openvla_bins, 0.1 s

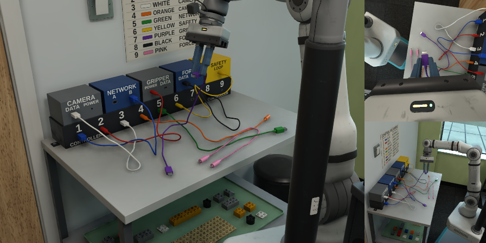R 46 -139 1101, -24 97 6, -80 -24 55, 17. Camera 574, -2 -91 -42

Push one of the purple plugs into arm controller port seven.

132 125 134 128 141 134 0
